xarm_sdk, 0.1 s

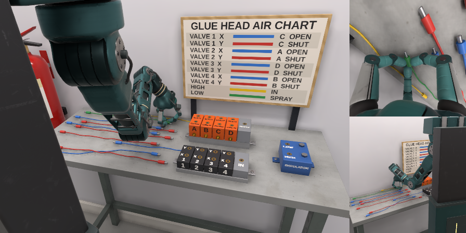R 534 184 -3, 5 2 -100, -65 76 -2, 9, tips 0 -12 134, 13 7 135, -10 6 134. Base. Camera -194 -362 534, 72 50 -48, 54 -84 -5
arm.set_servo_cartesian([534.2, 183.8, -2.7, -178.8, 2.8, -139.5])
arm.set_gripper_position(54)
arm.move_thumb(0.0, -12.3, 134.4)
arm.move_index(12.8, 7.4, 134.8)
arm.move_middle(-10.4, 6.0, 134.0)
base.move(0.0, 0.0, 0.0)

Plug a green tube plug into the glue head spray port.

arm.set_servo_cartesian([534.1, 183.9, -1.8, -178.8, 2.8, -139.5])
arm.set_gripper_position(0)
arm.move_thumb(0.0, -7.2, 130.8)
arm.move_index(0.8, 0.4, 127.8)
arm.move_middle(-1.6, 1.1, 127.7)
base.move(0.2, 0.0, 0.0)
